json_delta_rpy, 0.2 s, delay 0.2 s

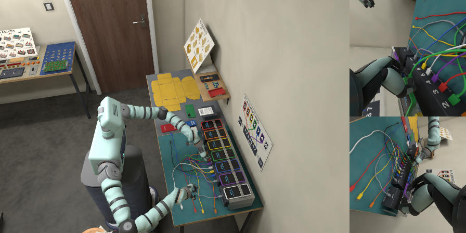R 531 -267 224, 56 -11 -82, 20 98 0, 11, tips 15 23 91, 14 56 92, 6 37 63. L 634 39 134, 55 10 -83, -19 98 0, 2, tips 16 -29 90, 15 -49 92, 5 -38 52. Base. Camera 446 -914 1635, -2 67 -75, 100 -1 -3

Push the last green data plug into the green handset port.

{"left": {"position": {"x": 2.7, "y": 0.7, "z": -1.4}, "rotation": {"roll": 0.1, "pitch": 0.2, "yaw": 0.0}, "grip": 0.00, "thumb": {"thumb_x": -1.5, "thumb_y": 4.9, "thumb_z": 3.1}, "index": {"index_x": -1.4, "index_y": -3.9, "index_z": 3.2}}}
